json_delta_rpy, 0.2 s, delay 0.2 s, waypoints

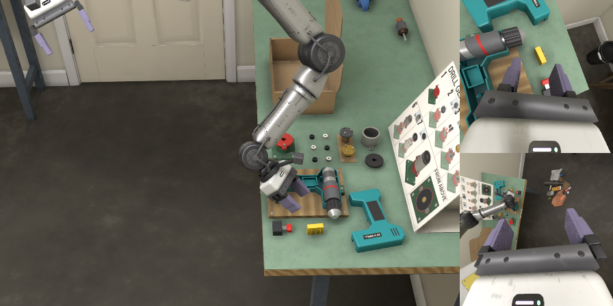R 410 -7 606, 26 57 -78, 65 -70 -29, 94. L 277 505 96, 11 78 -62, 99 -14 0, 53. Base. Camera 1435 746 1453, -66 -25 -71, -32 95 -3

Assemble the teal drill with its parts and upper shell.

{"right": {"position": {"x": 0.1, "y": -0.1, "z": 0.0}}, "left": {"position": {"x": 13.1, "y": -11.9, "z": -6.3}, "rotation": {"roll": 1.5, "pitch": -0.3, "yaw": 9.5}}}
